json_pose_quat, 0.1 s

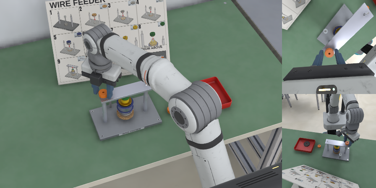R 618 40 1013, 0 0 -100, -86 -51 0, 37. Camera -191 506 2099, 52 -39 -76, -59 -81 2
{"arm": {"position": [0.618, 0.040, 1.013], "rotation": [0.002, 0.869, -0.495, -0.001], "gripper": 0.037}}

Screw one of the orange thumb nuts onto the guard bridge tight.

{"arm": {"position": [0.618, 0.040, 1.012], "rotation": [0.000, 0.969, -0.245, -0.001]}}
